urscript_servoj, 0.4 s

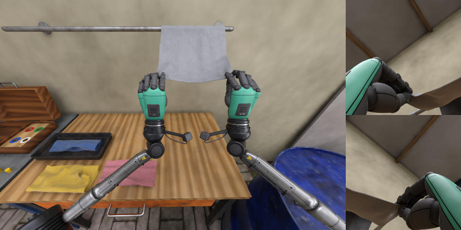R joints 15 44 -30 123 -109 -55 124, 486 -184 1258, 93 1 37, -37 2 93, 0, tips 14 48 121, 23 52 126, 4 53 125, -13 47 121, -27 49 109. L joints 26 22 -48 115 -114 -54 108, 482 39 1258, 93 -1 37, 37 0 -93, 0, tips 15 -43 124, 22 -52 126, 4 -45 125, -13 -47 121, -28 -49 110. Torso joints 320. Base. Head 0 34. Camera 114 0 1389, 79 0 -61, 0 -100 0
servoj([0.2632, 0.7710, -0.5291, 2.1434, -1.8946, -0.9568, 2.1621]) # right
rq_move(255) # right
set_thumb([0.014, 0.048, 0.121]) # right
set_index([0.023, 0.052, 0.126]) # right
set_middle([0.004, 0.053, 0.125]) # right
set_ring([-0.013, 0.047, 0.121]) # right
set_little([-0.027, 0.049, 0.109]) # right
servoj([0.4555, 0.3846, -0.8327, 2.0078, -1.9860, -0.9465, 1.8782]) # left
rq_move(255) # left
set_thumb([0.015, -0.043, 0.124]) # left
set_index([0.022, -0.052, 0.126]) # left
set_middle([0.004, -0.045, 0.125]) # left
set_ring([-0.013, -0.047, 0.121]) # left
set_little([-0.028, -0.049, 0.110]) # left
set_torso([0.320])
set_base([0.000, 0.000, 0.0000])
set_head([-0.0010, 0.6021])

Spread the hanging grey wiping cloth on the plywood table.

servoj([0.2760, 0.7619, -0.5352, 2.1231, -1.8945, -0.9515, 2.1682]) # right
set_thumb([0.018, 0.070, 0.109]) # right
set_index([0.019, 0.033, 0.117]) # right
set_middle([0.005, 0.043, 0.120]) # right
set_little([-0.028, 0.049, 0.109]) # right
servoj([0.4627, 0.3801, -0.8307, 1.9884, -1.9823, -0.9461, 1.8878]) # left
set_thumb([0.020, -0.077, 0.106]) # left
set_index([0.019, -0.031, 0.116]) # left
set_middle([0.005, -0.037, 0.120]) # left
set_base([-0.066, 0.000, -0.0045])
set_head([-0.0013, 0.6010])
